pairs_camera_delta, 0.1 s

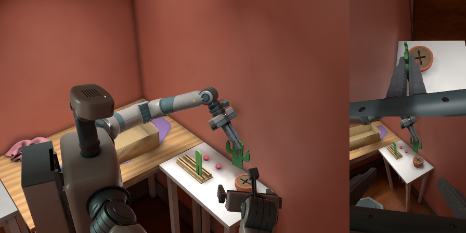R 202 218 1246, 3 -3 100, 100 9 -2, 128. L 284 130 1888, 52 85 -1, -70 42 -57, 6. Base. Camera 1372, -6 -83 -55

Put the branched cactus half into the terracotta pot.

R: position x=+0 y=+0 z=+0 rotation rx=+0.1 ry=+0.0 rz=-0.1 | L: position x=+28 y=+6 z=-17 rotation rx=-0.5 ry=-1.2 rz=-1.0 grip=-6 | base forward=+0 left=+0 turn_left=+0.0
